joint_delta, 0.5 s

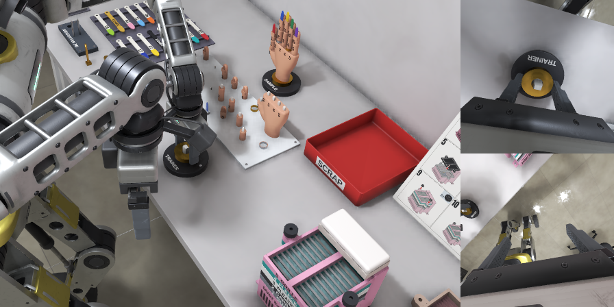R joints -6 123 37 121 -48 95 -135, 296 -274 1157, 0 0 -100, 0 -100 0, 110. L joints 92 35 -116 112 -98 67 -75, 376 125 836, 0 0 -100, -46 89 0, 57. Torso joints 408. Base. Camera 334 -767 1758, 11 68 -72, 99 -10 6

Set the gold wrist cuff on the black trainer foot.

L490499495496487492502517 B500500500
